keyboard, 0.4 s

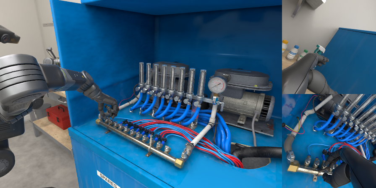R -160 378 715, 0 100 -1, 84 0 54, 20, tips 15 30 124, 24 64 126, 6 65 125, -10 41 62, -22 39 57. L -423 175 1138, 84 15 -53, -55 27 -79, 96, tips 15 12 123, 21 -106 124, 4 -106 125, -13 -107 122, -28 -104 102. Camera 1315, 0 34 94, 100 0 0

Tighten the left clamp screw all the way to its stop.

R> e45 x1 middle 0 -1 0 ring 0 0 2
